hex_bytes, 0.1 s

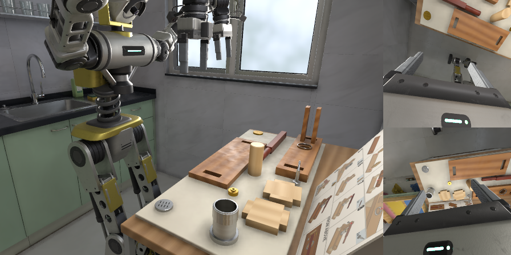R 9 53 700, 0 100 0, 46 0 89, 110. L 136 34 1064, 13 99 0, -45 6 -89, 110. Camera 421, 0 31 95, 100 -1 0

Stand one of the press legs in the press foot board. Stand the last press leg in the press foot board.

80080080080080080000083673F929851888801000
